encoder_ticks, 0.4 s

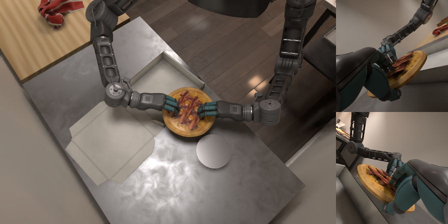R joints 51 44 -60 85 -44 66 95, 497 -83 936, -11 58 -80, -15 79 59, 49, tips 15 14 125, 21 78 125, 4 80 125, -12 75 122. L joints 9 19 -10 109 84 -73 -57, 467 66 929, 11 -59 -80, -17 78 -60, 54, tips 16 -20 124, 21 -88 125, 4 -89 125, -12 -84 122. Torso joints 334. Base. Camera 855 22 1782, -37 -12 -92, -31 95 0
2623,2545,1361,3017,1543,2804,3125,49,15,14,125,21,78,125,4,80,125,-12,75,122,2151,2259,1939,3290,3005,1221,1399,54,16,-20,124,21,-88,125,4,-89,125,-12,-84,122,334,0,0,2048

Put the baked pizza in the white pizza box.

2568,2677,1390,3098,1593,2878,3068,34,15,20,123,21,76,125,4,77,125,-12,75,122,2052,2218,1842,3438,2830,1319,1512,39,16,-25,123,21,-84,126,4,-88,125,-12,-84,122,334,0,0,2048
